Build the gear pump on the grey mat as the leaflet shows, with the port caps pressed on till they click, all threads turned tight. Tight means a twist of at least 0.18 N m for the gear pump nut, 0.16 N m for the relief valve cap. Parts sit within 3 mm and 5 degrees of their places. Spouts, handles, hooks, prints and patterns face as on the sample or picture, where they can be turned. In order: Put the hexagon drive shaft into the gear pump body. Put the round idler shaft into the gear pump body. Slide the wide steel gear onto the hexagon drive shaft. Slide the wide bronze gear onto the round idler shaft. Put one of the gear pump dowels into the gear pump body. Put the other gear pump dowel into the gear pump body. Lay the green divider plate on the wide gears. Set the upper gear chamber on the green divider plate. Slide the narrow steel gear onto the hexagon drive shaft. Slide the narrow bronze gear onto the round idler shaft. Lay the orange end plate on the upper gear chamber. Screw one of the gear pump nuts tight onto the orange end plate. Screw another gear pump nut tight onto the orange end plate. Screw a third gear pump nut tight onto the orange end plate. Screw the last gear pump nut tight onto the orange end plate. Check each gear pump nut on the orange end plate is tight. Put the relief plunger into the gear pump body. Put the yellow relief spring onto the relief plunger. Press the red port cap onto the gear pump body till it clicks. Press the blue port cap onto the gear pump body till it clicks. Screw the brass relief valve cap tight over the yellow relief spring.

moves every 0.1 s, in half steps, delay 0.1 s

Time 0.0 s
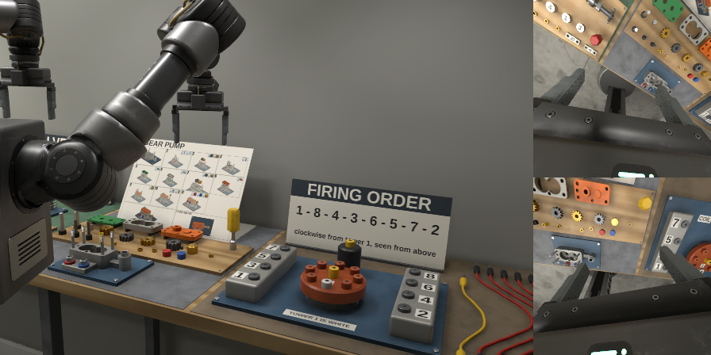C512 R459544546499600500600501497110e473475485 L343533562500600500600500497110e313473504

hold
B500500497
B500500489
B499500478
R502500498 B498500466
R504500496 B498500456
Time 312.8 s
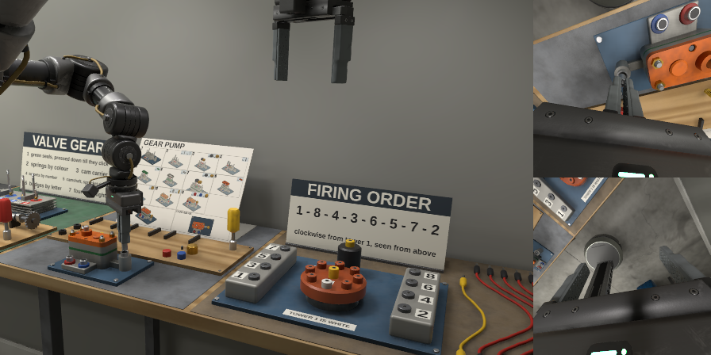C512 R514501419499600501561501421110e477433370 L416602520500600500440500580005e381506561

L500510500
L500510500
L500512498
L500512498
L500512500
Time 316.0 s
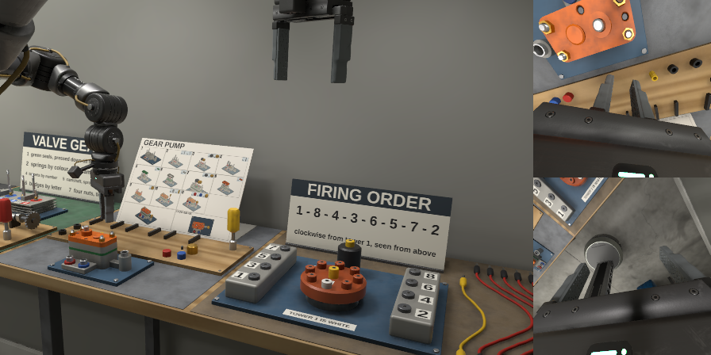C512 R514501420499600501561501421110e477433370 L394599552499600500440500580026e347500575

L461544557e456518504
L475536540e472518502
L488524519e486510501
L495512508
hold
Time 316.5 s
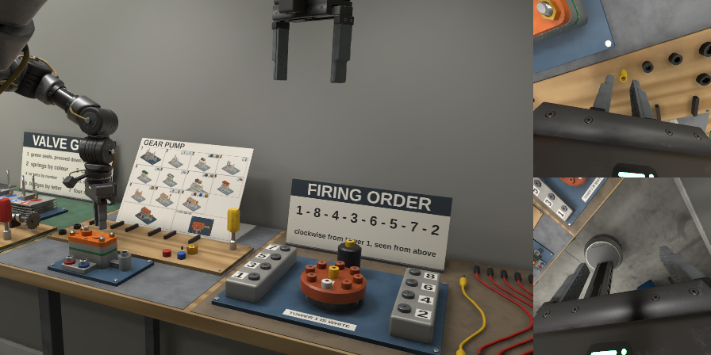C512 R514501420499600500561501421110e477433370 L386608565500600500440500580026e337505576

hold
hold
L500510498
L500522498
L500528498
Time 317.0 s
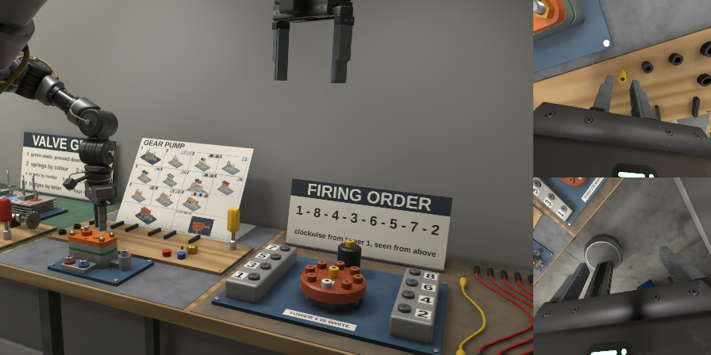C512 R514501420499600501561501421110e477433370 L386610565500600500440499580026e337506576

L500524500
L500514500
hold
L500500500
L500500500500498500483
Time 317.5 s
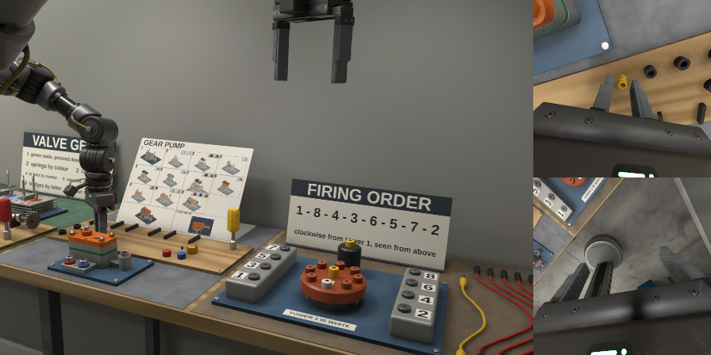C512 R514501420499600501561501421110e477433370 L386614565499600500440499580026e338509576

hold
hold
hold
hold
L500500500500500500497
L500500500500500500497
L500500500500500500506
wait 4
L500484498
L505466492
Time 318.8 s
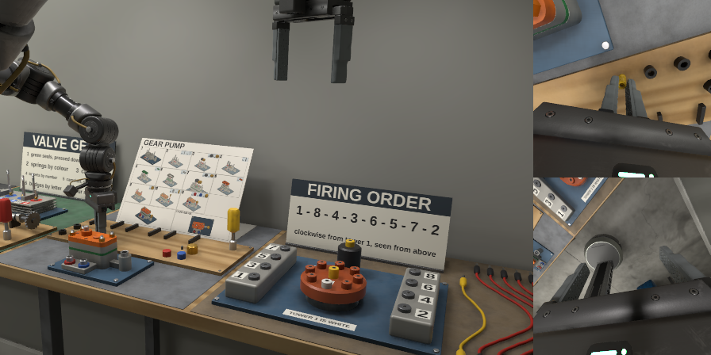C512 R514501420499600501561501421110e477433370 L386614565499600500439499579012e338509576

L516440477
L527424458
L543418435e544452498
L555424420500502500500e565456491
L561436409e585460485
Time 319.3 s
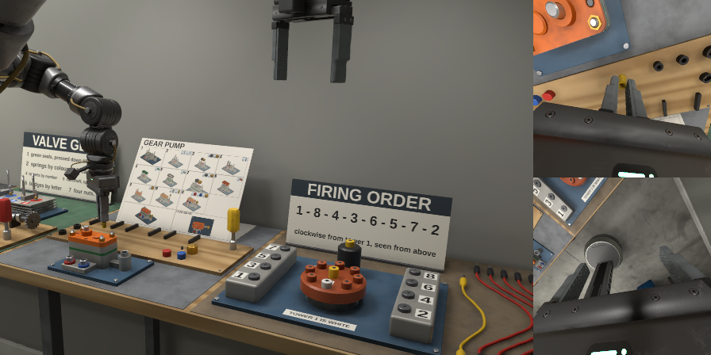C512 R514501420499600500561501421110e477433370 L392599556500600500439500579012e341502576

L566448403
L568462399
L568476397
L566498401
L559518408
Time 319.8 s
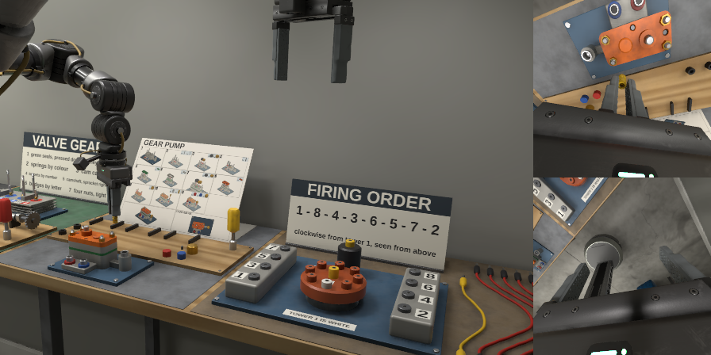C512 R514501420499600500561501421110e477433370 L407589534500600501440499580012e363495570

L548542428e584528459
L534556449e559540465
L518554473
L507544489
L500524498
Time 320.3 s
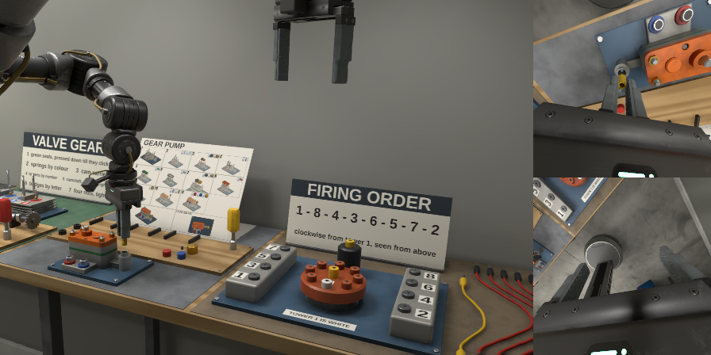C512 R515501419499600501561501421110e477433370 L416599520500600500440499580012e381502561

L498510500
L500500500
hold
hold
hold
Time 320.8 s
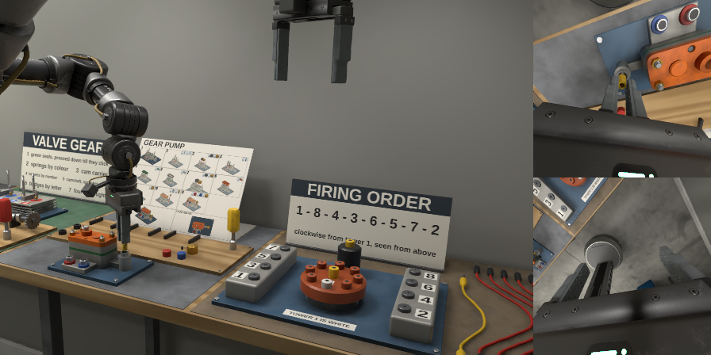C512 R514501419499600501561501421110e477433370 L416601520500600500440500580012e382505561

hold
L500502500
L500506500
L498510500
L498512500
L498512500
L500512500
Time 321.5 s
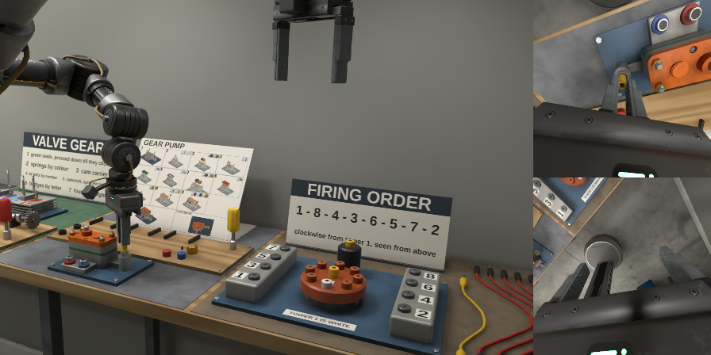C512 R514501419499600501561501421110e477433370 L416603520500600500440500580012e382506561

L500510500
L500510500
L500510500
L500512500
L500512500
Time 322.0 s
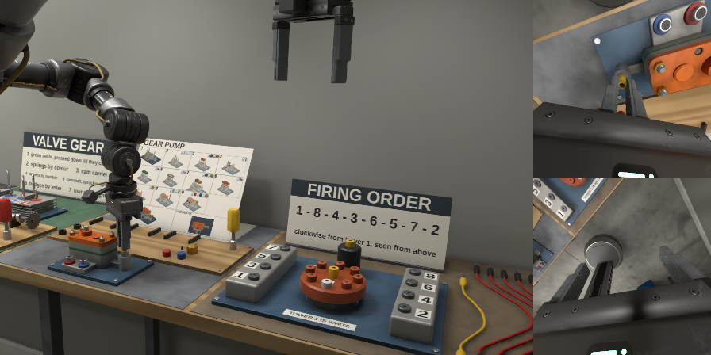C512 R514501419499600501561501421110e477433370 L416605520500600500440500580012e382508561

L500512500
L500508500
L500504500
hold
hold
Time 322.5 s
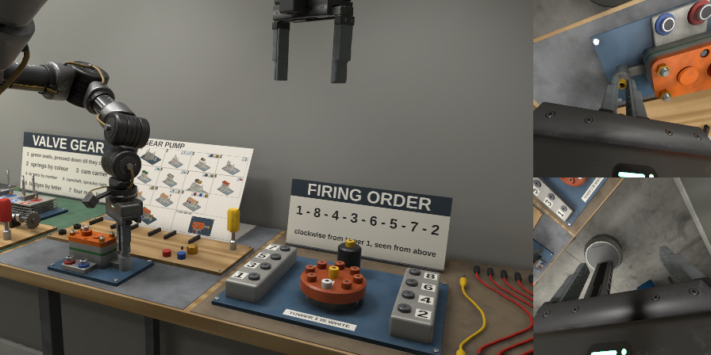C512 R514501419499600501561501421110e477433370 L416608520500600500440500580012e382510561

L500502500500500500510
L500502500500500500507
hold
hold
L500494500
L500482500
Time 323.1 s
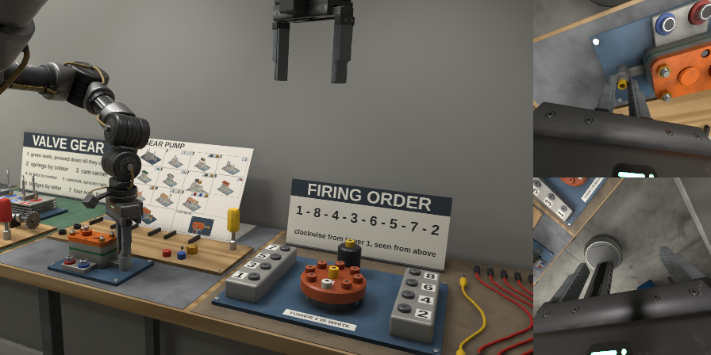C512 R514501420499600501561501421110e477433370 L416608520500600500440500580019e382510560

L506474506500500500515
L515472519
L531482537
L550494556
L563508569500498500500
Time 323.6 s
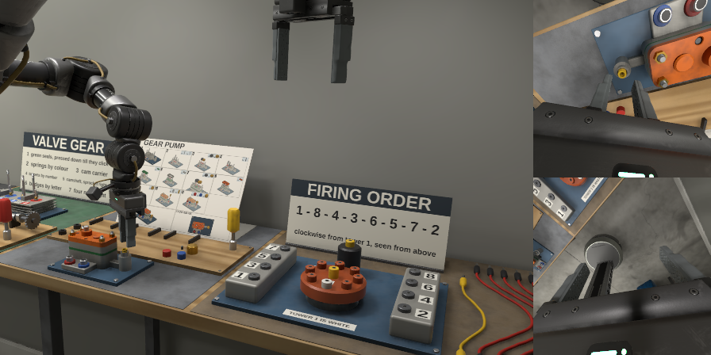C512 R514501419499600501561501421110e477433370 L418603523500600500440500580034e381506561

L570520578e515500489
L564528573
L555530565
L541530545
L526526530
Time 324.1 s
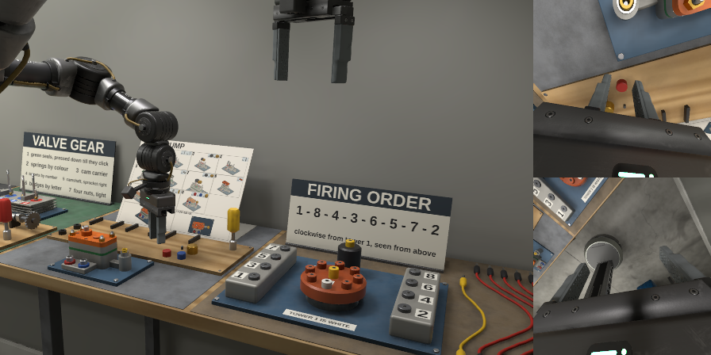C512 R514501420499600500561501421110e477433369 L432607538499600500439500579034e385507559

L513520515
hold
hold
hold
L500508500
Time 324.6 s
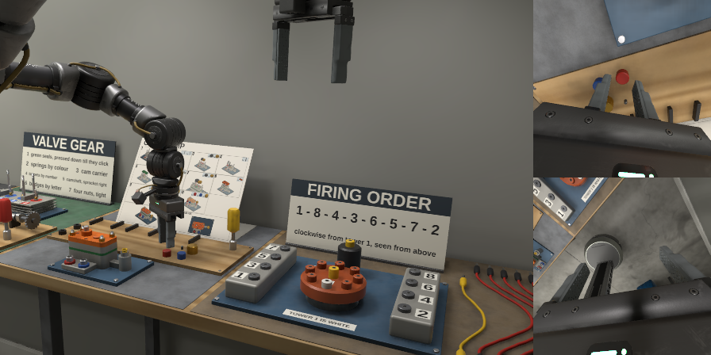C512 R514501420499600501561501421110e477433369 L437612544500600500439500579034e387510557

L500518500
L498528500
L498530500
L500526500
L500518500
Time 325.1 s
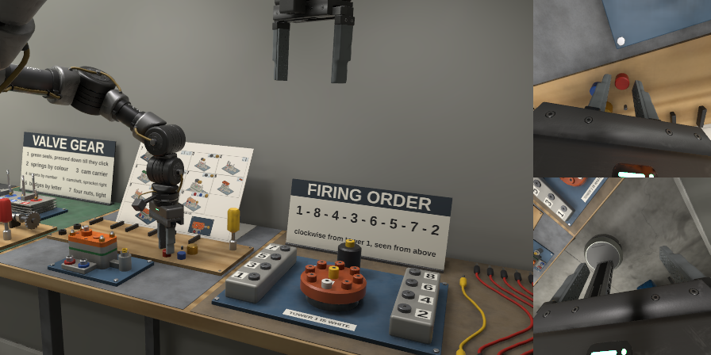C512 R514501420499600501561501421110e477433369 L437617544500600500439500579034e387513556

L500510498
hold
L500500500
L500498500500500500465
hold
L500500500
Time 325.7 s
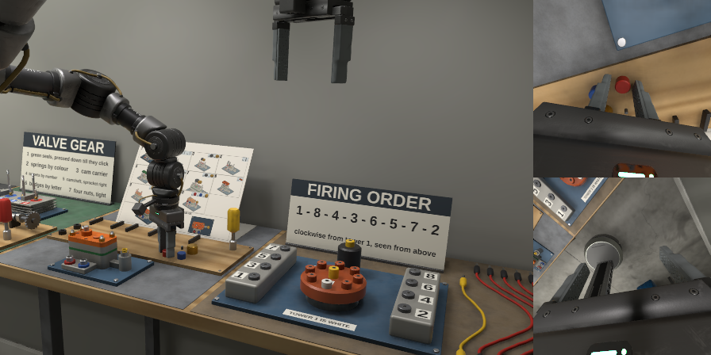C512 R514501419499600501561501421110e477433369 L437619543500600500439500579034e388515555

hold
hold
hold
L498484500
L496466500
L483438493500498500500
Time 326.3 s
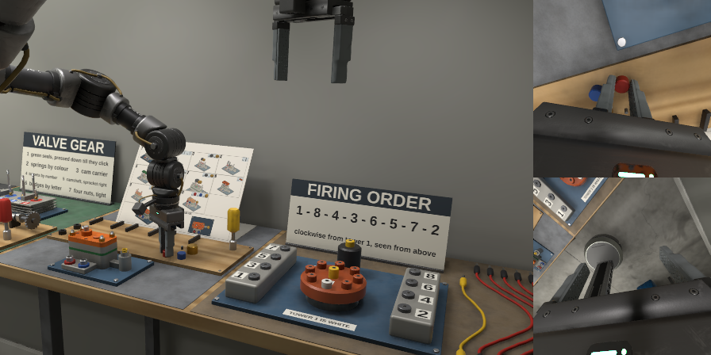C512 R514501419499600501561501421110e477433369 L437618543500600500439499579022e388514556

L463420483500494500500
L440412473500492500500
L419418463500490500500e445442540
L403430456498488502500
L395442454498486502500
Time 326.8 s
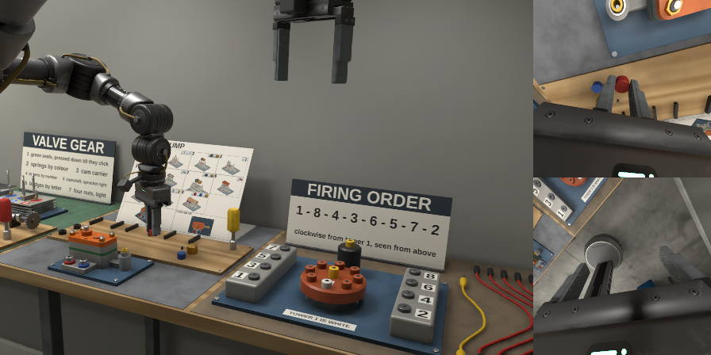C512 R514501419499600501561501421110e477433369 L427601539501600501435500576022e379503563

L392454451498484502500
L388468449500484502500
L386486447500484502500e458494519
L386506449500486502500e475492510
L396530452498486502500e488508505
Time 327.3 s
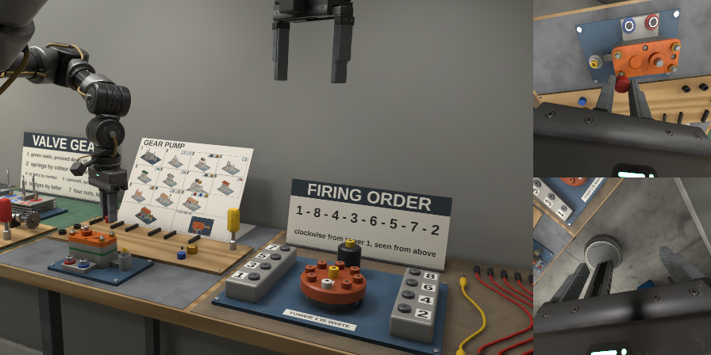C512 R514501420499600501561501421110e477433370 L402591528500600501427500568022e366497569

L413550459498488502500e494534504
L438570471
L459578483500496500500e486584503
L479568492e486574499
L490550497
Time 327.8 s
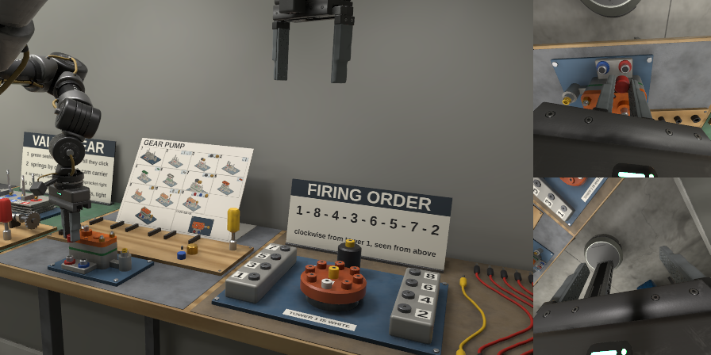C512 R514501419499600501561501421110e477433370 L384601520499600500422500562022e364507570

L498524498500498500500
L500510498
hold
hold
hold
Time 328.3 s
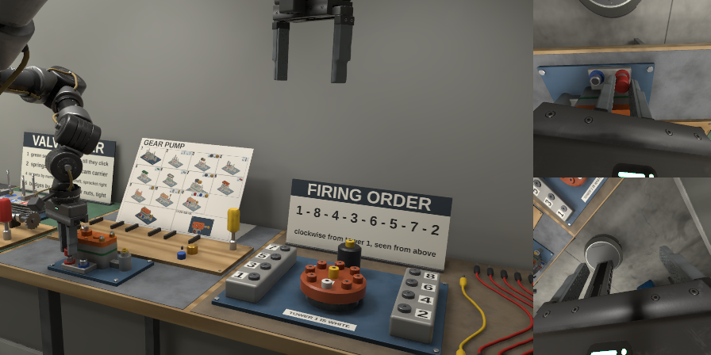C512 R514501419499600501561501421110e477433370 L382609519500600500421500561022e362514570

hold
hold
L500504500
L500508500
L500512500
L500512502
